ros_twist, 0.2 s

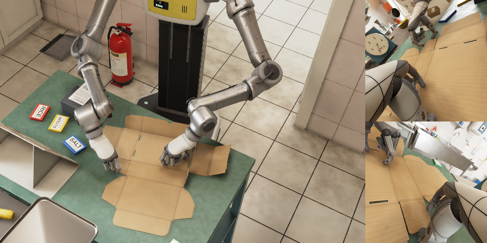R 781 -26 827, -1 13 -99, 66 74 9, 24, tips 15 22 122, 17 77 123, 6 47 80, -11 43 72. L 687 193 832, 1 0 -100, -69 72 0, 40, tips 13 -11 127, 16 -87 129, 6 -47 80, -11 -43 71. Base. Camera 1778 467 2362, -64 -15 -75, -28 96 5

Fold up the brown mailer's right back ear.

right_twist: {linear: {x: 0.002, y: 0.008, z: 0.055}, angular: {x: 0.00, y: 0.00, z: 0.00}}
right_gripper: {position: 0.022}
right_thumb: {thumb_x: 0.000, thumb_y: 0.000, thumb_z: 0.000}
right_index: {index_x: 0.000, index_y: 0.000, index_z: 0.000}
right_middle: {middle_x: 0.000, middle_y: 0.000, middle_z: 0.000}
right_ring: {ring_x: 0.000, ring_y: 0.000, ring_z: 0.000}
left_twist: {linear: {x: 0.000, y: 0.000, z: 0.000}, angular: {x: 0.00, y: 0.00, z: 0.00}}
left_gripper: {position: 0.025}
left_thumb: {thumb_x: 0.000, thumb_y: -0.005, thumb_z: 0.000}
left_index: {index_x: 0.000, index_y: 0.000, index_z: 0.000}
left_middle: {middle_x: 0.000, middle_y: 0.000, middle_z: 0.000}
left_ring: {ring_x: 0.000, ring_y: 0.000, ring_z: 0.000}
cmd_vel: {linear: {x: 0.000, y: 0.000}, angular: {z: 0.00}}
